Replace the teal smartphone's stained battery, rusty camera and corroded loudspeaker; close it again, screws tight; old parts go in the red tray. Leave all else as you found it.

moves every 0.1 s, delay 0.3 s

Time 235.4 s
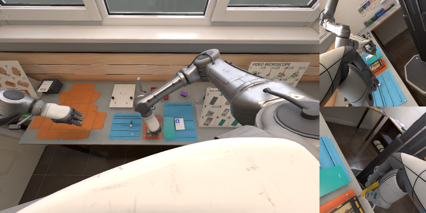C560 R494678307499600496534497406004t517538634i526559635m508558635r489538570e560588346 L399640303517598500402517500000t523452587i519448635m506453580r489456571e348554234 E482560

R502500499500555502500
R501499499500555502500
R501499498500555502500
R500499497501555502500e550556424
R500500497502555502500
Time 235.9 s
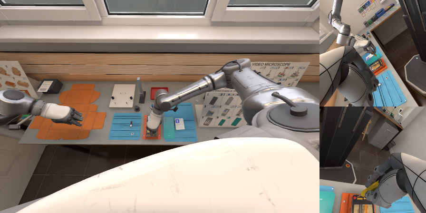C560 R494678308497600500440498420004t517538634i526559635m508558635r489538570e591595334 L399640303518598500402518499000t523452587i519448635m506453580r489456571e347554234 E482560

R501500499502556501500
R501500499502556501500
R500500500502556500500
R500499500502554499500
R501499500503550499500
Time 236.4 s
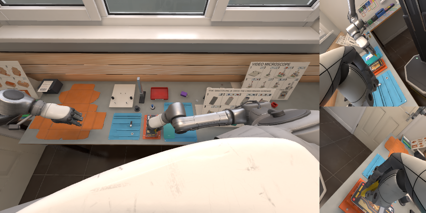C560 R493678308497600502400497506004t517538634i526559635m508558635r489538570e605625289 L399640303517598500402517499000t523452587i519448635m506453580r489456571e347554234 E482560

R501500499503538499500
R501500499502525499500
R501499499502513499500
hold
R501499500501501500500
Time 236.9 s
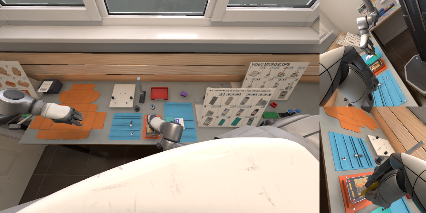C560 R494678309500600503434497575004t517538634i526559635m508558635r489538570e590640253 L399640303518598500402518500000t523452587i519448635m506453580r489456571e348554235 E482560

hold
R501499499
R501499497502500500500
R501500495504500500500
R501502496
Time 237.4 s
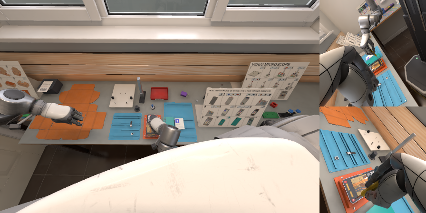C560 R494678308501600505443497582004t517538634i526559635m508558635r489538570e586641247 L399640303517598500402517500000t523452587i519448635m506453580r489456571e347554235 E482560

R501503498
R501504500
R501504500
hold
hold
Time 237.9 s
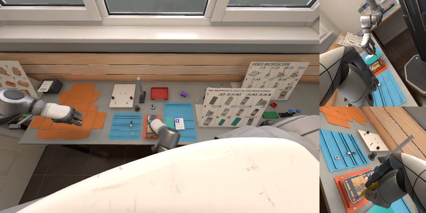C560 R494679308501600508443494582004t517538634i526559635m508558635r489538570e586641245 L399640303517598500402517500000t523452587i519448635m506453580r489456571e347554235 E482560

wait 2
R502500499
R502502499
R502504499
R501503500
hold
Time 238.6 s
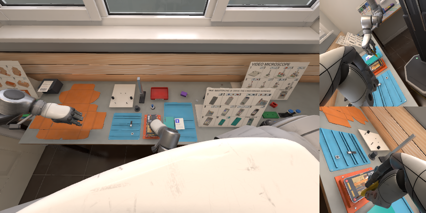C560 R494680307501600508443494582004t517538634i526559635m508558635r489538570e586641244 L399640303517598500402517500000t523452587i519448635m506453580r489456571e348554235 E482560

R501502499500494500500
R502501499500483500500
R502501500500469500500
R502501500500456500500
R502501500499447500500
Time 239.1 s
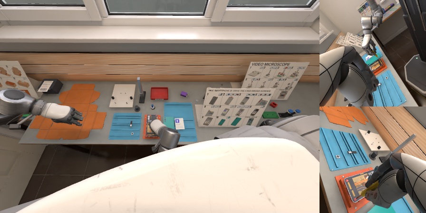C560 R494680308501600509438494578004t517538634i526559635m508558635r489538570e590640249 L399640303517598500402517500000t523452587i519448635m506453580r489456571e348554235 E482560

R503501500498444500500
R503502501498444501500
R503501501498445501500
R503501501498447500500
R503501501498450499500
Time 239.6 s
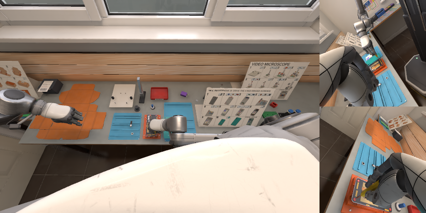C560 R493680307495600508400495505004t517538634i526559635m508558635r489538570e606619298 L398640303517598500402517500000t523452587i519448635m506453580r489456571e347554235 E482560

R504501502498454498500
R503500503498458498500
R503500502498457498500
R502500500499453498500
R501500498499449498500
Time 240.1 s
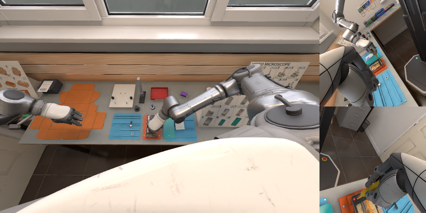C560 R494680307491600501434495425004t517538633i526559635m508558635r489538570e583584343 L399640303517598500402517500000t523452587i519448635m506453580r489456571e347554234 E482560

R500500498500446498500
R500500499501445498500
R500501500501444498500
R500501499501444498500
R500501499502444498500
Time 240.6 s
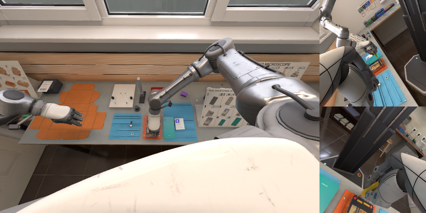C560 R494680307495600495516496401004t517538634i526559635m508558635r489538570e553578350 L399640303517598500402517500000t523452587i519448635m506453580r489456571e348554234 E482560

R500501499502444499500
R501501499502444500500
R501501499502451500500
R501501499501461500500
R501501499501474500500
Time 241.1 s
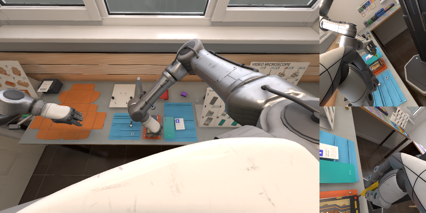C560 R494680307500600495587497451004t517538634i526559635m508558635r489538570e532577347 L399640303517598500402517500000t523452587i519448635m506453580r489456571e348554234 E482560

R501501500501488500500
hold
hold
hold
R501498499
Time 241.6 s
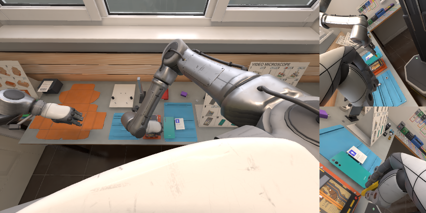C560 R495680307503600497600498509004t517538634i526559635m508558635r489538570e519575344 L399640303517598500402517500000t523452587i519448635m506453580r489456571e348554235 E482560

R501496499500501500500
R501494500500508500500
R501493500500517500500
R501493500500532500500
R502495500499544500500
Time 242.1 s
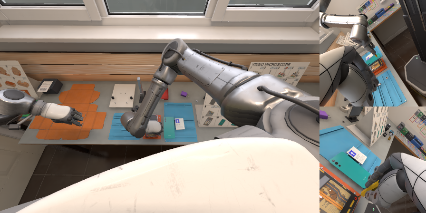C560 R495679307503600497600497504004t517538634i526559635m508558635r489538570e520574344 L399640303517598500402517500000t523452587i519448635m506453580r489456571e348554234 E482560

R502497500499552499500
R502498500499554499500e545506508
R501498500499555500500
R501498500499556501500e555503505
R502499499499556501500
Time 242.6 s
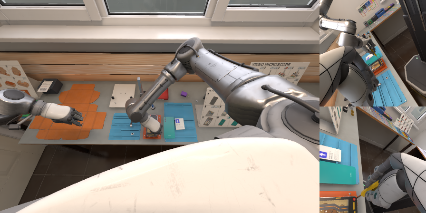C560 R494677307501600495575496433004t517538634i526559635m508558635r489538570e537577349 L399640303517598500402517500000t523452587i519448635m506453580r489456571e348554234 E482560

R503499500499556501500
R502499500500556501500e559502494
R502500500500555501500
R502500499500553501500
R502500497500552502500e566530468
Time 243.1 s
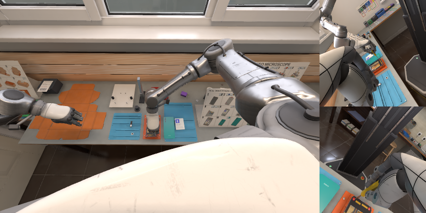C560 R494676307497600496493496400004t517538634i526559635m508558635r489538570e561578350 L399640302517598500402517499000t523452587i519448635m506453580r489456571e348554234 E482560

R500498496500551503500
R501499496500552503500e568571424
R501499497501554502500e554578407
R502500498502555501500
R501500500502555501500
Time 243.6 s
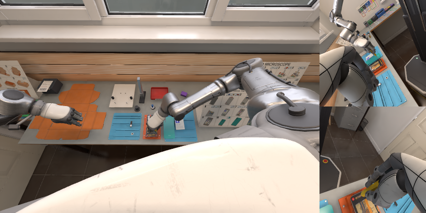C560 R493676307496600500411496455004t517538634i526559635m508558635r489538570e599596329 L399640302518598500402518499000t523452587i519448635m506453580r489456571e347554234 E482560

R501500500502553501500
R501500500502544500500
R501500500503530499500
R501499500503517500500
R501499500502507500500
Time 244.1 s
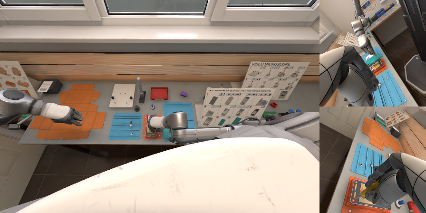C560 R494676308497600503410496543004t517538634i526559635m508558635r489538570e604629281 L399640303517598500402517500000t523452587i519448635m506453580r489456571e347554235 E482560

R501500499
hold
hold
hold
hold
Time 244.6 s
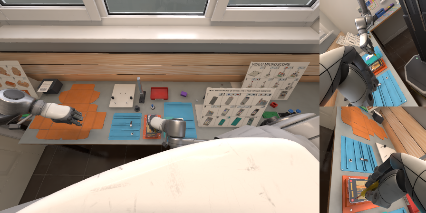C560 R494676308498600505417496556004t517538634i526559635m508558635r489538570e601633272 L399640303517598500402517500000t523452587i519448635m506453580r489456571e347554235 E482560

R500499499
hold
hold
hold
Re495504489
R501499499e489509471
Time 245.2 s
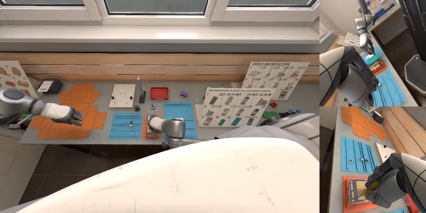C560 R494676308498600505417496556004t517538634i526559635m508558635r489538570e601633272 L399640303517598500402517499000t523452587i519448635m506453580r489456571e347554235 E482560

Re483512460
Re479513457
R501500499e480510464
Re487505480
hold
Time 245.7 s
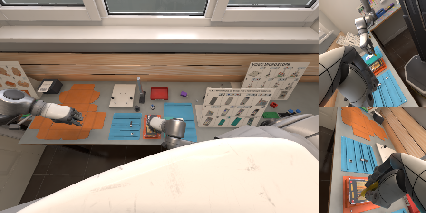C560 R493676308498600505417496556004t517538634i526559635m508558635r489538570e595638257 L399640303517598500402517500000t523452587i519448635m506453580r489456571e347554235 E482560

hold
hold
hold
R501499499500508500500
R502499499500516500500
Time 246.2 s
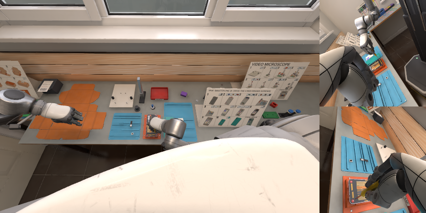C560 R494676308498600505417496556004t517538634i526559635m508558635r489538570e592639252 L399640303517598500402517500000t523452587i519448635m506453580r489456571e347554235 E482560

R502500499501522500500
R501500499501524500500
R501501499501518500500
R501502500501509499500
R502502500500503499500
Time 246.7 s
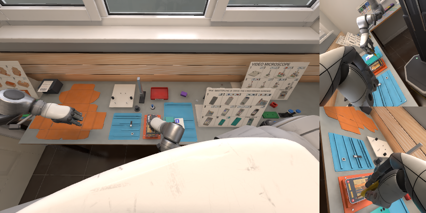C560 R494677308500600505436496577004t517538634i526559635m508558635r489538570e582641238 L399640303517598500402517500000t523452587i519448635m506453580r489456571e347554235 E482560

R501500501500501500500
R501499500
hold
hold
R500499497502500500500
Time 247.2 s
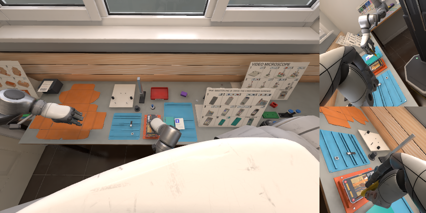C560 R494677308501600506443496582004t517538634i526559635m508558635r489538570e578641234 L399640303517598500402517500000t523452587i519448635m506453580r489456571e347554235 E482560

R500500496
R501501497502500500500
R502503499
R502505500
R502505500
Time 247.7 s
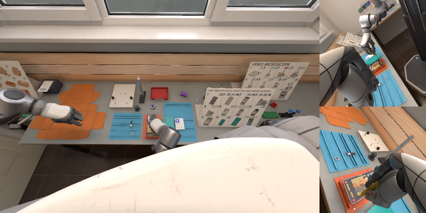C560 R494678307501600508443494582004t517538634i526559635m508558635r489538570e578641232 L399640303517598500402517499000t523452587i519448635m506453580r489456571e348554235 E482560

hold
R501500499
hold
hold
hold
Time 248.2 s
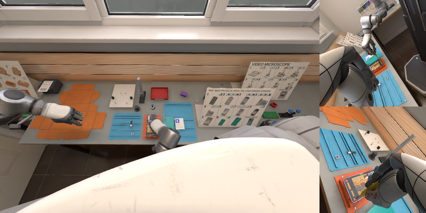C560 R494679308501600508443494582004t517538634i526559635m508558635r489538570e579641232 L399640303517598500402517500000t523452587i519448635m506453580r489456571e348554235 E482560

hold
hold
R502499500
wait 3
R501500499
R501501499
R501503499
R501504499
R501504499
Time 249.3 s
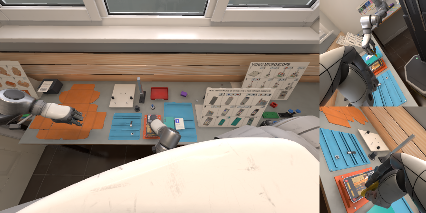C560 R494680308501600508442494582004t517538634i526559635m508558635r489538570e579641232 L399640303517598500402517500000t523452587i519448635m506453580r489456571e348554235 E482560

hold
R502503500500494500500
R502502500499484500500
R502502500499471500500
R502502500500458500500
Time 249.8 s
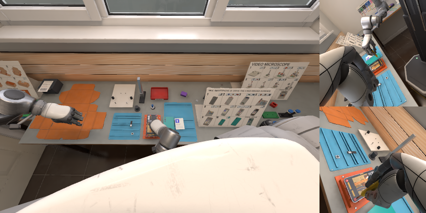C560 R494680308501600509440493580004t517538633i526559635m508558635r489538570e580641234 L399640303517598500402517500000t523452587i519448635m506453580r489456571e348554236 E482560

R503501500500449500500
R503501500499446500500
R503502500498446500500
R503501500497447500500
R504501501497447500500
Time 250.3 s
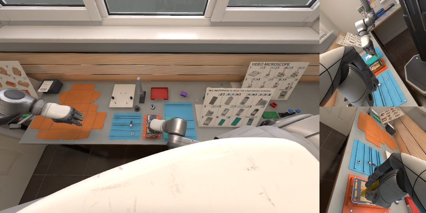C560 R493680307495600509402494518004t517538633i526559635m508558635r489538570e603631275 L399640303517598500402517500000t523452587i519448635m506453580r489456571e347554235 E482560

R504501502498448500500
R503501502498450499500
R503501502498450498500
R502500501498449498500
R501500500498447498500
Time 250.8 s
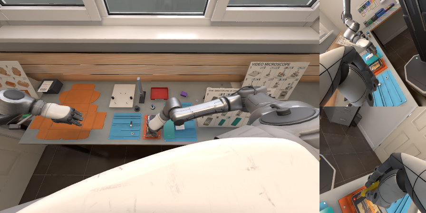C560 R494680307492600502427495432004t517538633i526559635m508558635r489538570e596601327 L399640303517598500402517500000t523452587i519448635m506453580r489456571e347554234 E482560

R501500499499446498500
R501500500500446498500
R501501500500447498500
R500501500501447499500
R501500499501446499500
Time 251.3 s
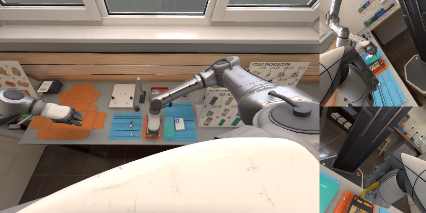C560 R494680307495600495512496401004t517538634i526559635m508558635r489538570e566590344 L399640303517598500402517500000t523452587i519448635m506453580r489456571e348554234 E482560

R501501499502446499500
R501501500502446499500
R500501500502446499500
R501501500502452500500
R501501499501462500500
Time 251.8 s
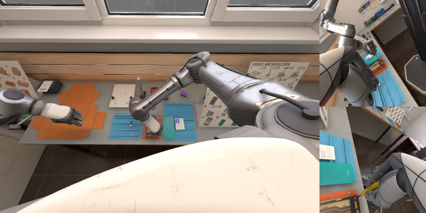C560 R494680307500600495583497445004t517538634i526559635m508558635r489538570e544588345 L399640303517598500402517500000t523452587i519448635m506453580r489456571e348554234 E482560

R501501499501476500500
R501501500501489500500
hold
hold
R501498500
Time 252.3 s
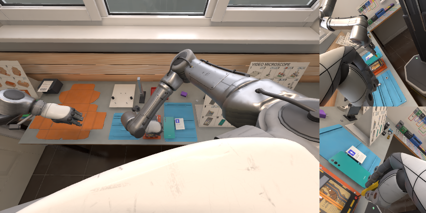C560 R494680307503600497600497508004t517538634i526559635m508558635r489538570e528585343 L399640303517598500402517500000t523452587i519448635m506453580r489456571e348554235 E482560

R501496500500501500500
R502494500500508500500
R502493499500517500500
R502495500500531500500
R502497500499543500500
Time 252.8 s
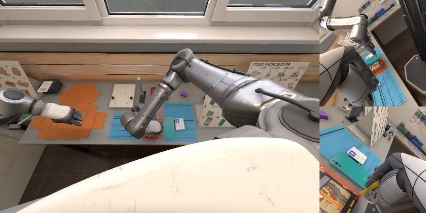C560 R494679307503600497600497504004t517538634i526559635m508558635r489538570e528584344 L399640303517598500402517500000t523452587i519448635m506453580r489456571e348554234 E482560

R502499500499551500500
R502500500499554500500
R502500500499555500500
R502499500499555500500e553507498
R502499500499556501500
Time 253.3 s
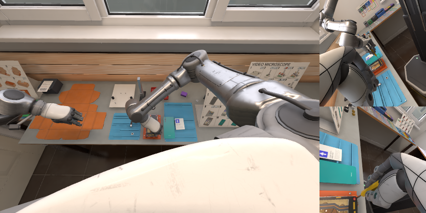C560 R494678307500600496575497434004t517538634i526559635m508558635r489538570e545588345 L399640303517598500402517499000t523452587i519448635m506453580r489456571e348554234 E482560

R501500500500556501500
R502500500500555501500
R502499499500555501500
R502499499500555502500
R502500498500555502500
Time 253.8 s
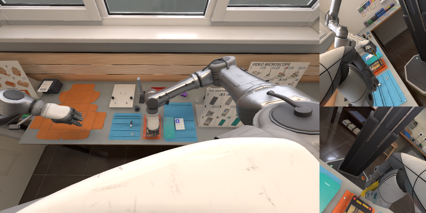C560 R494678307497600497495497400004t517538634i526559635m508558635r489538570e568591343 L399640303517598500402517499000t523452587i519448635m506453580r489456571e348554234 E482560

R501500498501555502500
R500499497501555502500e547552424
R500499497501555502500
R501500498502556501500
R500500499502556501500
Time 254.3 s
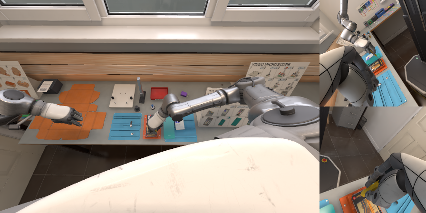C560 R494678308496600501409497458004t517538634i526559635m508558635r489538570e602607318 L399640303517598500402517499000t523452587i519448635m506453580r489456571e347554234 E482560

R500500500502556500500
R501500500502554499500
R501499499503550499500
R501499499503538499500
R501499499502525499500
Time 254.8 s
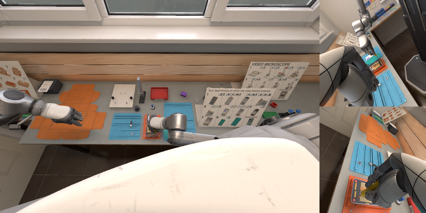C560 R494678308498600503415497552004t517538634i526559635m508558635r489538570e598636265 L399640303517598500402517500000t523452587i519448635m506453580r489456571e347554235 E482560

R501500500502513499500
hold
hold
hold
hold
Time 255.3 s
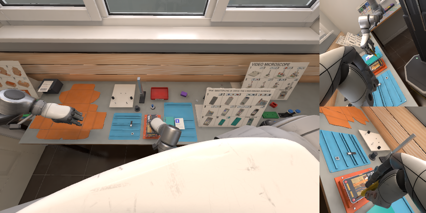C560 R494678309501600505443496582004t517538634i526559635m508558635r489538570e585641244 L399640303517598500402517499000t523452587i519448635m506453580r489456571e348554235 E482560

hold
R500499499
hold
hold
hold
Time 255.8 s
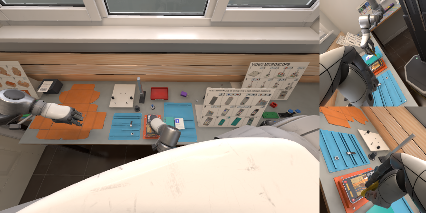C560 R494678308501600506443496582004t517538634i526559635m508558635r489538570e584641243 L399640303517598500402517500000t523452587i519448635m506453580r489456571e348554235 E482560

R501499497501500500500
R502500496502500500500
R502501497
R502503499
R501504499
R501504499
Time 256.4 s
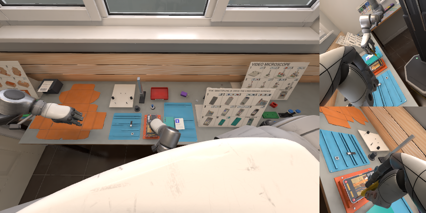C560 R494678308501600507443495582004t517538634i526559635m508558635r489538570e584641242 L399640303517598500402517500000t523452587i519448635m506453580r489456571e348554235 E482560

hold
R501500500
hold
hold
hold
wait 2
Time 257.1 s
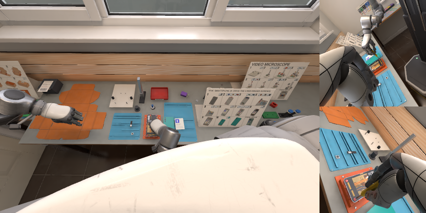C560 R494680308501600507443495582004t517538634i526559635m508558635r489538570e584641242 L399640303517598500402517500000t523452587i519448635m506453580r489456571e348554235 E482560

hold
R502499500
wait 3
R501500499
R500500499
R500501499
R501502499
R501503499
hold
R501502499500494500500
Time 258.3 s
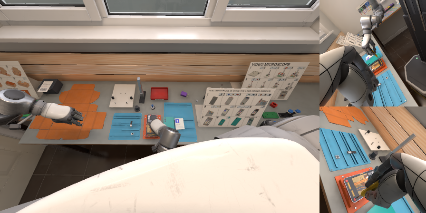C560 R494680308501600507443495582004t517538634i526559635m508558635r489538570e584641241 L399640303517598500402517500000t523452587i519448635m506453580r489456571e348554235 E482560

R502502500500484500500
R502502500500470500500
R502501500500457500500
R503501500499448500500
R503501500499445500500
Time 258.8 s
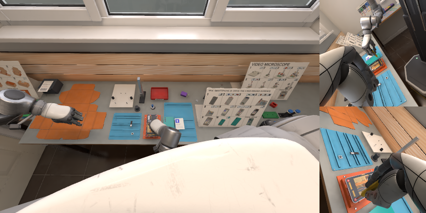C560 R494680308500600508431494572004t517538634i526559635m508558635r489538570e593639252 L399640303517598500402517500000t523452587i519448635m506453580r489456571e348554236 E482560

R503502501498445501500
R503501500498445501500
R504501501498447500500
R504501502498450499500
R504501503498453498500
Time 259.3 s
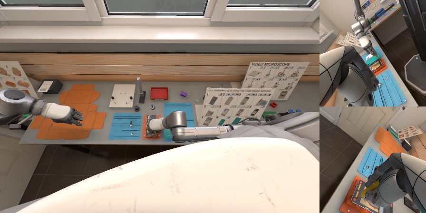C560 R493680307494600506401494487004t517538633i526559635m508558635r489538570e605615306 L398640303517598500402517500000t523452587i519448635m506453580r489456571e347554235 E482560

R503501502498455498500
R502500501498453498500
R502500500499450498500
R501500499500447498500
R501500499500446498500
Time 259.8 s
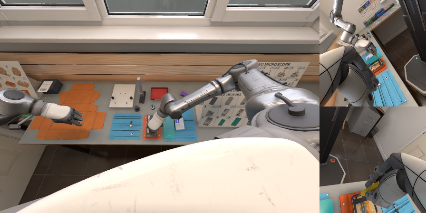C560 R494680307492600500439496421004t517538633i526559635m508558635r489538570e586588340 L399640303517598500402517500000t523452587i519448635m506453580r489456571e347554234 E482560

R501501499500445498500
R500501500501445498500
R500501500501445499500
R501501499502445499500
R501501499502445499500
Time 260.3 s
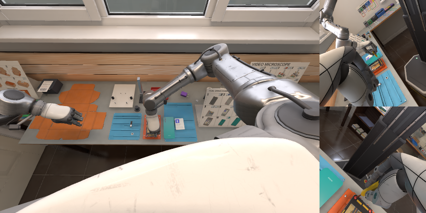C560 R494680307496600495528496404004t517538634i526559635m508558635r489538570e555582348 L399640303517598500402517500000t523452587i519448635m506453580r489456571e348554234 E482560

R501501500502445500500
R501501500502451500500
R501501499501461500500
R501501499501475500500
R501501500501489500500
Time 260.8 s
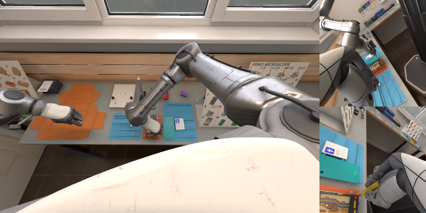C560 R494680307501600496598498479004t517538634i526559635m508558635r489538570e527579345 L399640303517598500402517500000t523452587i519448635m506453580r489456571e348554234 E482560

hold
hold
R501498500
R501497500500501500500
R501495500500508500500
